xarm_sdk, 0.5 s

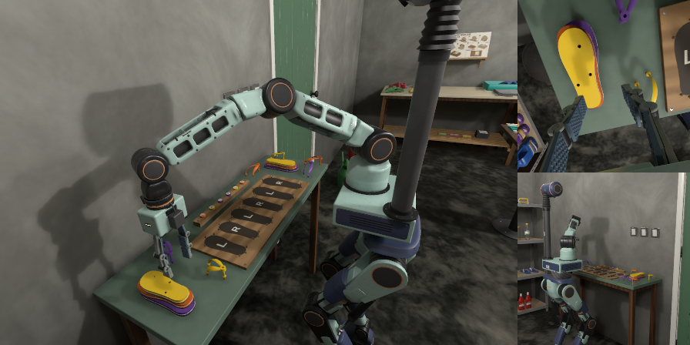R 425 509 107, -1 -2 -100, 2 -100 2, 61. Base. Camera -40 858 612, 44 -78 -44, -88 -47 -6
arm.set_servo_cartesian([425.2, 508.7, 107.3, 179.0, 0.7, 1.3])
arm.set_gripper_position(377)
base.move(0.0, 0.0, 0.0)

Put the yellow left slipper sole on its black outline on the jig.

arm.set_servo_cartesian([429.2, 541.6, 59.2, 179.6, 0.2, 1.3])
base.move(-0.1, 0.0, 0.0)
